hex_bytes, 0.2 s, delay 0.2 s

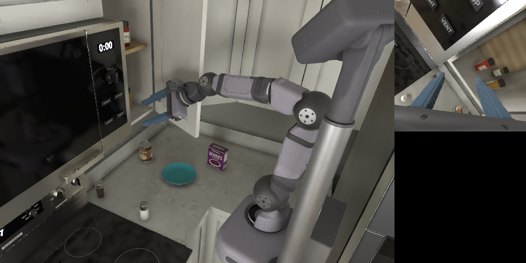R -156 458 874, -77 55 32, -10 -60 80, 70. Camera 996, 3 51 86, 100 -5 0

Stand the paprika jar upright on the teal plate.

7D983685773282C9A073E
